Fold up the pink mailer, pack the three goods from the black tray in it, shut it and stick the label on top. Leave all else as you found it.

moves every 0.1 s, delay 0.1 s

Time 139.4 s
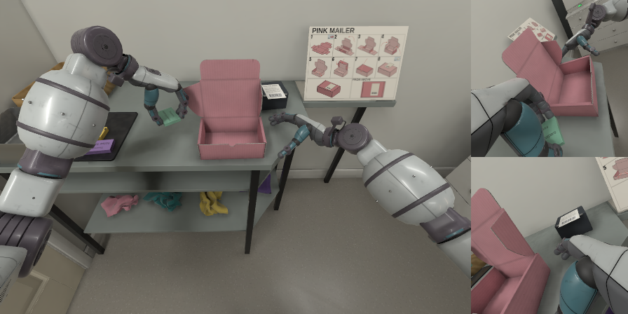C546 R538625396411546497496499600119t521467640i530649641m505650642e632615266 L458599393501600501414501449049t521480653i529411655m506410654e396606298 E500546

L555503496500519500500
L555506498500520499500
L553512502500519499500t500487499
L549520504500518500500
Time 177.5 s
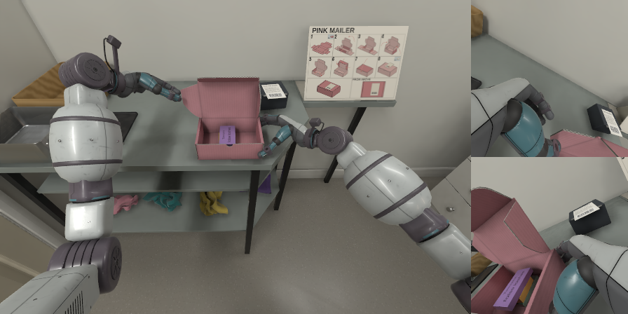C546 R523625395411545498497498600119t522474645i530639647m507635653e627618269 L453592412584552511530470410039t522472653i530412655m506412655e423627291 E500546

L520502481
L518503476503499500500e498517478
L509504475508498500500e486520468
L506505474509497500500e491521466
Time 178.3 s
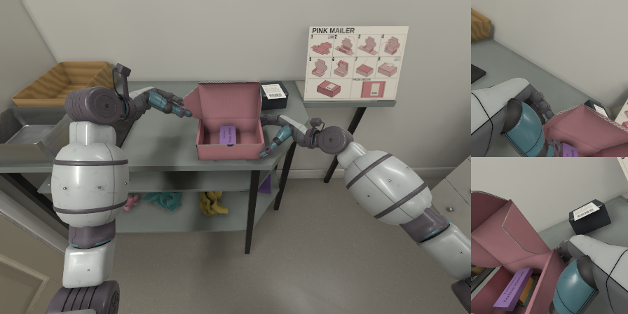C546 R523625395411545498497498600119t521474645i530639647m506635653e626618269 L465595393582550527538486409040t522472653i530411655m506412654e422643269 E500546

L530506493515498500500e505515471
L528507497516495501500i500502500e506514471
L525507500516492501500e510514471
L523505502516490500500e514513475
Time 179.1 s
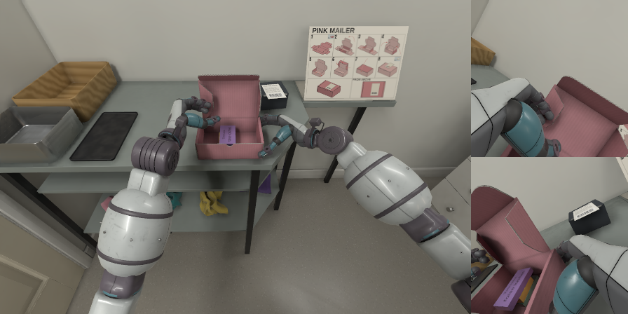C546 R523625395411545498497498600119t522474645i530639647m506635653e627618270 L485598397568533565561523424039t522472653i530413655m506412654e438653250 E500546

L520501521504482499500e556501506
L514499519499487499500e537496513
L508499514495493500500i500499500e516494518
L502497510494497500500e499493519
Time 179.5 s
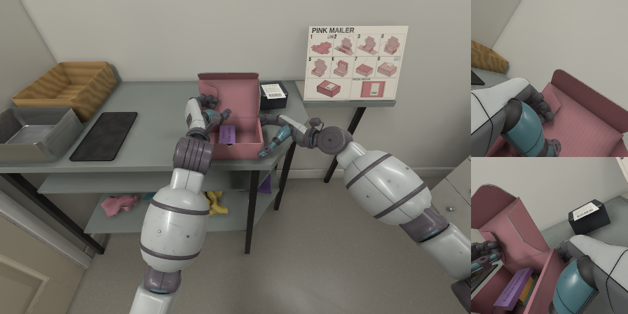C546 R523625395411545498497498600119t522474645i530639647m506635653e626618270 L491598405555532577574522437039t522472653i530414654m506412654e453652254 E500546

L501499506494499500500i500498500e491494517
Rt496510503 L500499504496500500500i500497500
hold
Li500496500e493499503
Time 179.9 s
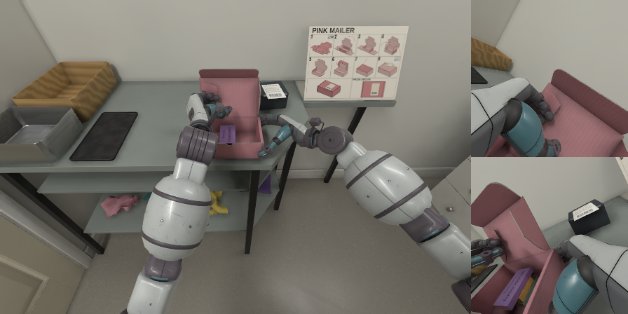C546 R523625395411545499497498600119t523474645i530639647m506635653e627617270 L491597406555536575575518436039t522472653i530414654m506412654e451650259 E500546

L499501499501501500500e486499501
L497503489506505501500i501496501e474504486
L494505478511509501500e461508471
L487505473509514500500e438502474
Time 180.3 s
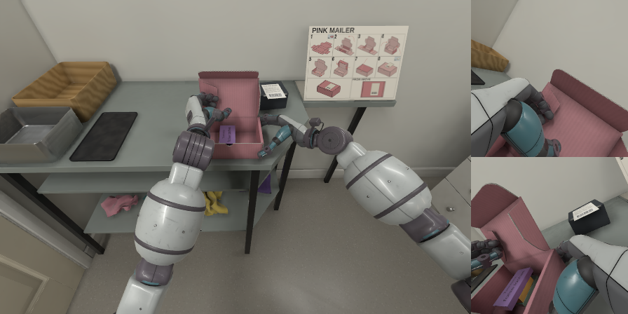C546 R523625395411545499497498600119t522474645i530639647m506635653e627618269 L490598401559531574570525434040t522472653i530410655m506412654e440652253 E500546

L481503476503517501500e419491486
L476501482498518502500e417481496
L475500486495519502500i499500500e424475501
L475498490493519502500e430470505
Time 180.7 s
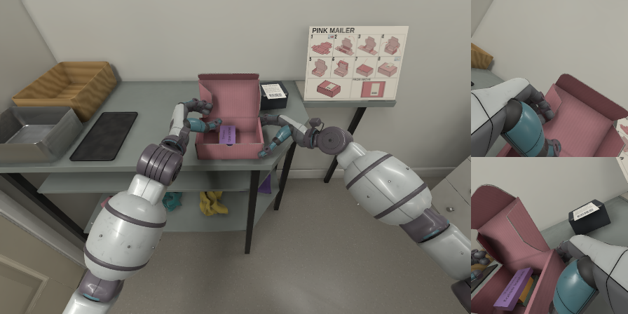C546 R523625395411545498497498600119t521474645i530639647m506635653e627618269 L482599392575533557551526418041t522472653i530410655m506412654e408646250 E500546

L473497494492518502500i499501500e435465509
L467496500492518502500e439460511
L463497504492517503500i500501500e440455513
L473496504495511502500
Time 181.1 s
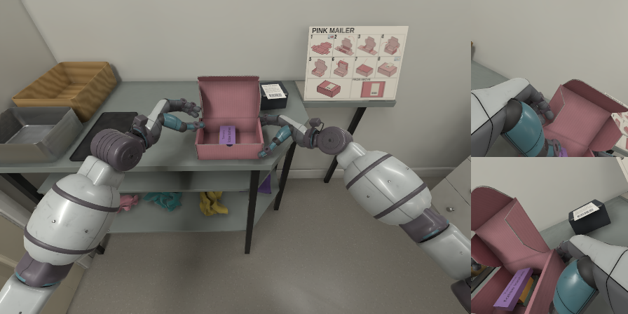C546 R523625395411545498497498600119t521474645i530639647m506635653e627618269 L469599391585541532528517405040t522472653i530411655m506412654e383630254 E500546

hold
L499499500
hold
hold
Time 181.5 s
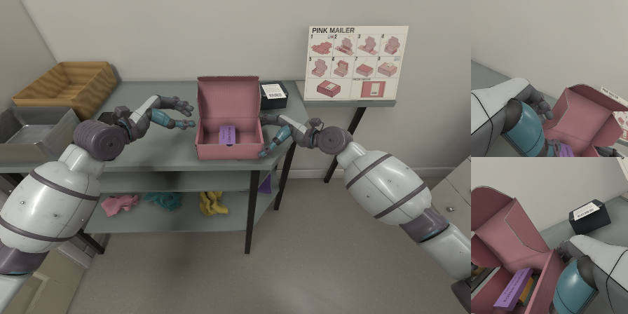C546 R523625395411545498497498600119t521474645i530639647m506635653e626618270 L466598391586542528524516404040t522472653i530411655m506412654e378626255 E500546

hold
L493482502498501508500t500504500i500497500m500496500
L488464505496502515500t500507500i500494500m500493500
L489454508496502518500i500494500
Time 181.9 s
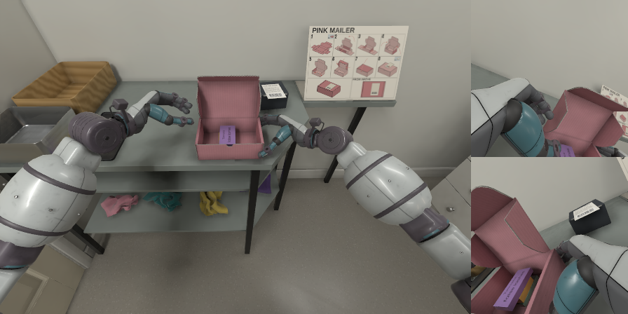C546 R523625395411545498497498600119t521474645i530639647m506635653e627618270 L464590392582552526521516404046t522475653i530409655m506408654e374619262 E500546

L495456509495502519500
L501455511496501519500
L507456513496501519500
L513458514496502519500
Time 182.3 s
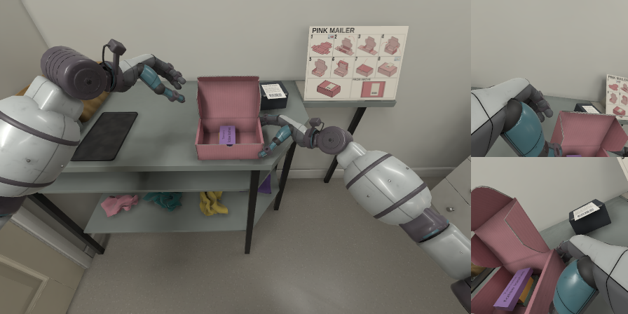C546 R523625395411545498497498600119t520474645i530639647m506635653e627618270 L463573396565573521515514402053t522479653i530405655m506405654e373601282 E500546

L519459515496502519500
L526464515496502519500
L531469514496501519500
L537476513496501518500
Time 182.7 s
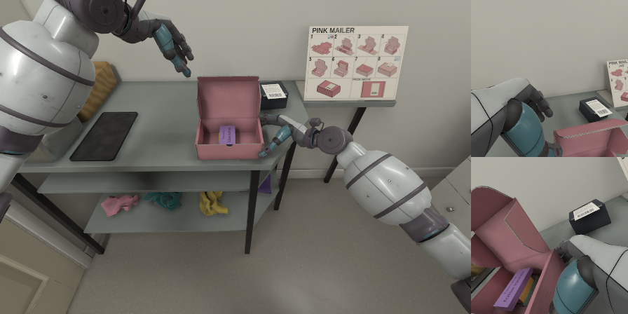C546 R523625395411545498497498600119t520474645i530639647m507635653e627618270 L473558402542590514509512401053t522479653i530405655m506405654e384582305 E500546

L541482512496501518500e540458542
L544492510496502519500
L544502509496502519500
Rt499510503 L541515508496502518500
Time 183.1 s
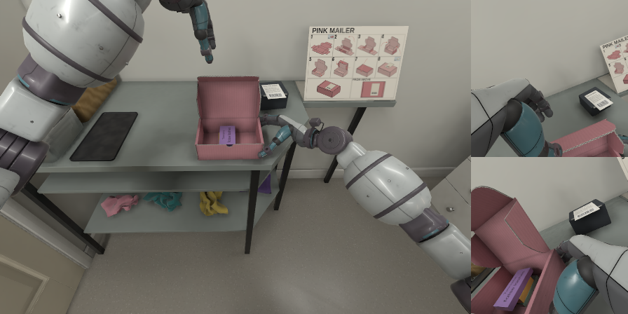C546 R523625395411545498497498600119t520474645i530639647m506635653e626618270 L490554406516598507504506400053t522479653i530405655m506405654e403566321 E500546

L533521507497501517500
L518516504498501511500
L506506501
hold
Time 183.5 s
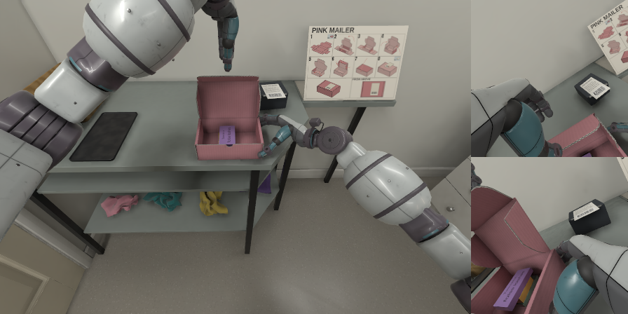C546 R523625395411545498497498600119t521474645i530639647m507635653e626618269 L498561408499600503502503400053t522479653i530405655m506405654e413562326 E500546

L499499499501500499500
L500500500
L500502501
L500508502
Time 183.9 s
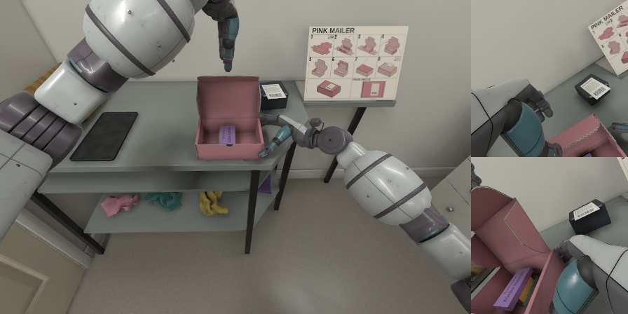C546 R523625395411545498497498600119t521474645i530639647m507635653e626618270 L498561408500600504502504400053t522479653i530405655m506405654e413563326 E500546

L499515503
L499519504e498507498
L500517504e497506498
L500510502
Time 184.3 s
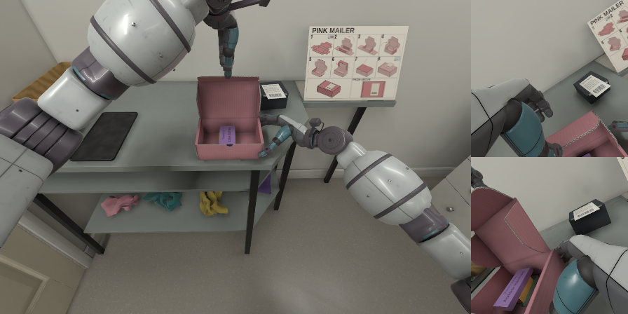C546 R523625395411545498497498600119t521474645i530639647m507635653e627618270 L498567409500600504502504400054t522480653i530405655m506405654e412566325 E500546

hold
hold
L500507496498499500500t500499501
L500514493495499500500
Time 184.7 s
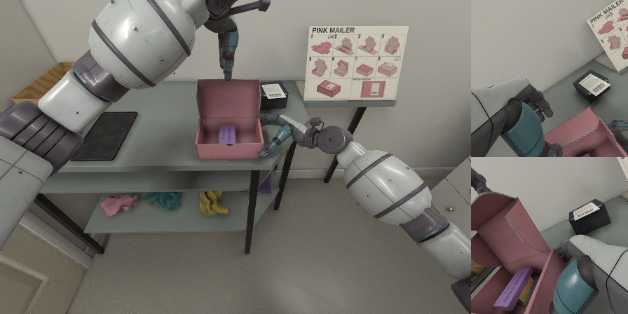C546 R523625395411545498497498600119t521474645i530639647m506635653e627617270 L498569409500600503502503400054t521480653i530405655m506405654e412567325 E500546

L500518494494500500500
L500519498494500500500
L500519503493500500500
L500516507494500500500
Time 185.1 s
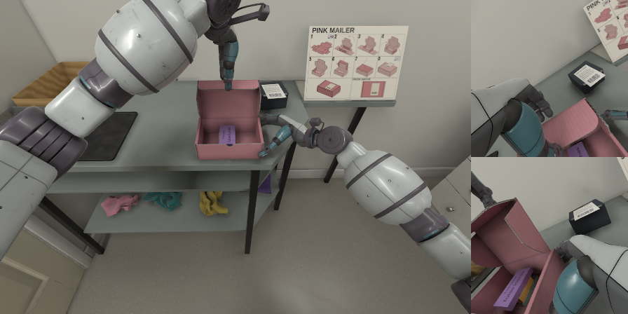C546 R523625395411545498497498600119t521474645i530639647m506635653e627618270 L498577407500600493502493400055t521480654i530405655m506405654e413570325 E500546

L500509506497500500500t500498499
hold
Lt500497499
hold
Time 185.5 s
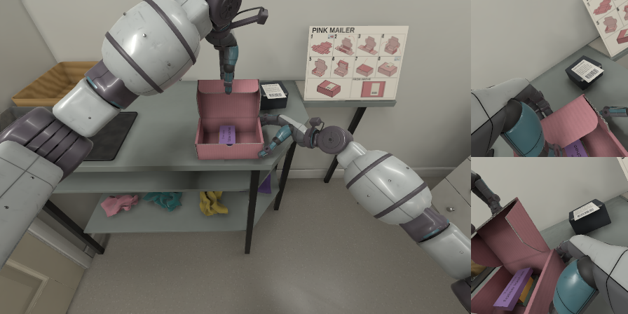C546 R523624395411545498497498600119t521474645i530639647m506635653e627617270 L498579408500599490502490401055t521480653i530405655m506405654e415570325 E500546

L500501501500500500500i500502500m500501500
L500504499499500500500t500495500i500505500m500504500
L500507497498500500500i500505500
L500510495i500501500m500504500
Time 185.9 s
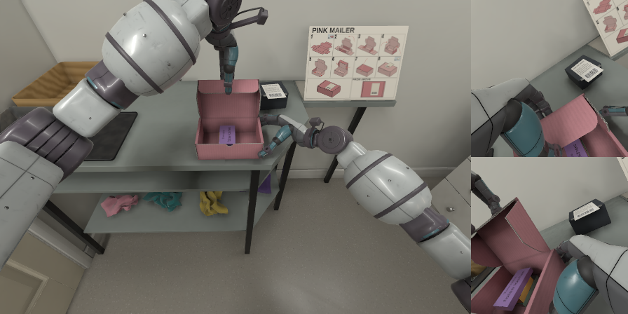C546 R523625395411545498497498600119t521474645i530639647m506635653e627617270 L498580408500599488502488401050t521479653i530408655m506408654e415570325 E500546

L500510492501500500500t500495500i500499500m500504500
L500512484507500500500m500499500e482513489
L500515475514500500500t500495500
L500518470518500500500t500497500i500504500m500501500
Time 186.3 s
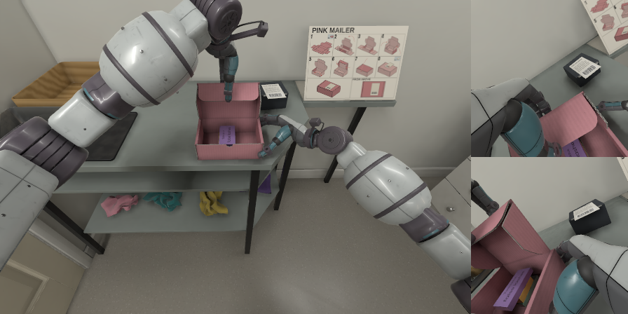C546 R523625395411545498497498600119t521474645i530639647m507635653e626618269 L498585402500600498502498400048t521476653i530407655m506408654e408576321 E500546

L501522469518500501500t500496499i500505499m500504499
L501526472518500501500i500506499m500505499
L501529474518501500500t500495499
L501532476518501500500i500503500m500503500e479526475
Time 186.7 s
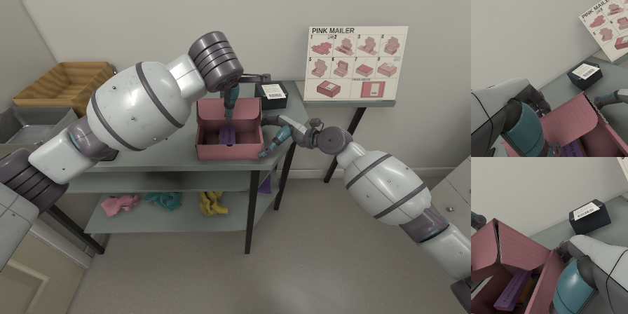C546 R523625395411545498497498600119t521474645i530639647m506635653e626618270 L498594391500596526502526404045t521476653i530411654m506410653e397588311 E500546

L501532479517500501500e482524477
L501527484513500501500e488520481
L501522488507500500500e493515486
L501515492497500500500e499506495
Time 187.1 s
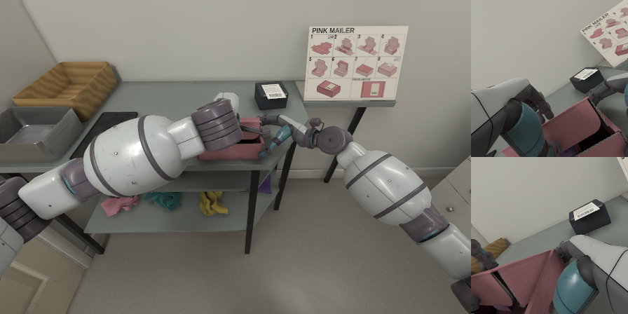C546 R523625395411545498497498600119t521474645i530639647m506635653e627618270 L499604384499589545502545411044t521476653i530411654m506410654e392596303 E500546

L500509494489500500500e503499503
Rt500510502 L501503497490500499500e503496505
L501502498
Lm500503500
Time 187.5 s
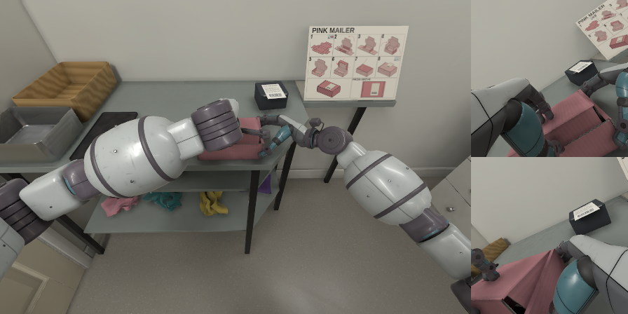C546 R523625395411545498497498600119t521475645i530639647m507635653e626618269 L499606382499594535502535406042t521473653i530412654m506409654e393595304 E500546

hold
Rt498509504i500489504m499489502 L500501500499500500500
Rt498503502i500496502m500496501 L500502500495500500500t500498500m500502499
Rt501500500i500501500m500501500 L500503500491500500500t500500501i500499500m500501499
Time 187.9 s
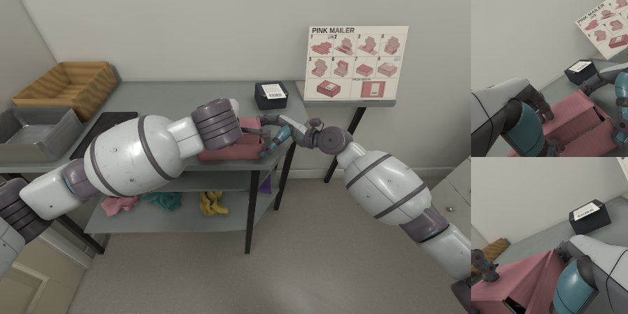C546 R523625395411545498497498600119t520473645i530639647m506635653e627618270 L499606382499595532502532405041t521473653i530412654m505409655e393595304 E500546

Rt501501499m500501499 L500503500489500500500t500501501i500498500m500501500
Rt500500499i500500499m500501499 L500503500488500499500t500502500i500498500
Ri500499499 L500503500488500499500i500498500
Rt500498498i500501498m500502498 L500503500488500500500t500501500i500499500
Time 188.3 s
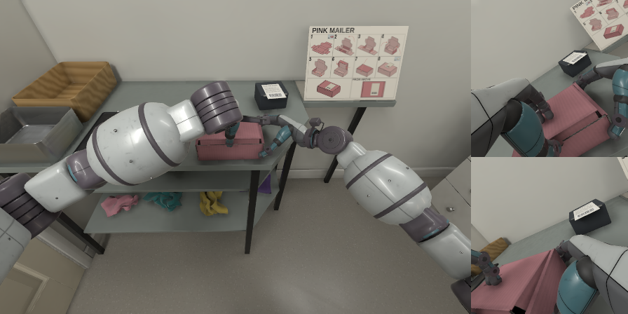C546 R523625395411545498497498600119t521473644i530642645m507638652e627617270 L499608381500599516502516401044t521474653i530410654m505408655e396594307 E500546

R503499501t499494497i500507495m500507494 L500503500487500500500
R506499501t498489494i500512491m499515488 L500503501487500500500m501503499
R510498502t500492495i500509494m499511490 L500504502487500500500e508493508
R514498502t501497498i500503498 L500504502486500499500
